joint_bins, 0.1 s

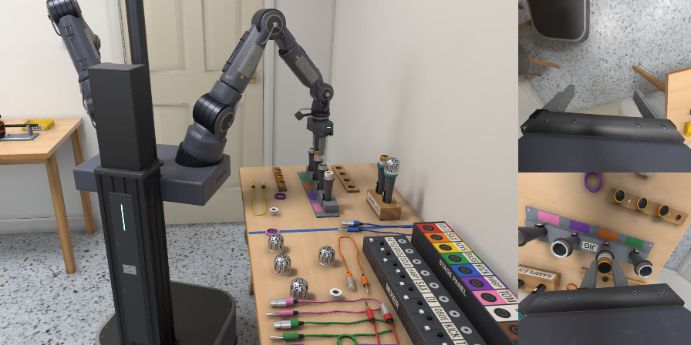R joints 20 24 -38 104 4 41 -6, 306 -519 152, 0 0 -100, 76 65 0, 25. L joints 24 3 -5 105 -19 63 -22, 337 427 288, 0 0 -100, 0 100 0, 110. Torso joints 536. Base. Camera -1307 -731 734, 89 24 -38, 27 -96 0

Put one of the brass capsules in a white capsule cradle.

128 129 128 128 128 127 128 96 128 128 128 128 128 128 128 255 128 128 128 128
